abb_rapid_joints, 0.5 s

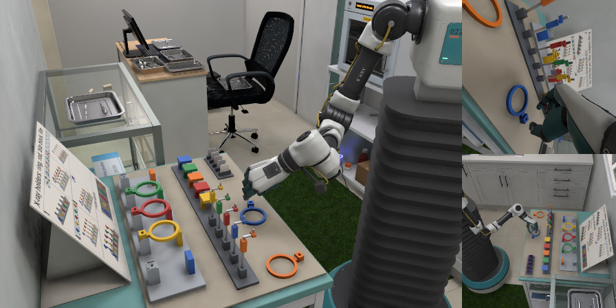R joints 0 21 96 -28 -86 31, 377 -485 61, -37 -44 -82, 76 -65 1, 17, tips 15 24 124, 15 69 126, 7 43 75, -10 41 66, -22 39 60. Torso joints 448. Base. Camera 1258 -266 686, -84 -27 -48, -30 95 -1
MoveAbsJ [0.5,20.6,96.5,-28.3,-86.0,30.7], vmax, fine, tool0;
g_MoveTo 17.2;
Set_thumb [15.2,24.1,124.2];
Set_index [14.9,69.3,125.6];
Set_middle [6.6,43.5,74.6];
Set_ring [-9.8,40.5,66.3];
Set_little [-21.6,38.9,60.0];
Set_torso [448.3];
Set_base [0.0,0.0,0.0];

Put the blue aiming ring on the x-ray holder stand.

MoveAbsJ [2.9,20.1,93.0,-31.0,-93.3,37.6], vmax, fine, tool0;
g_MoveTo 17.1;
Set_thumb [15.3,24.4,124.5];
Set_index [14.6,69.6,125.6];
Set_middle [6.4,43.6,74.2];
Set_ring [-9.5,40.6,65.8];
Set_little [-21.3,38.4,59.4];
Set_base [0.0,0.2,0.0];
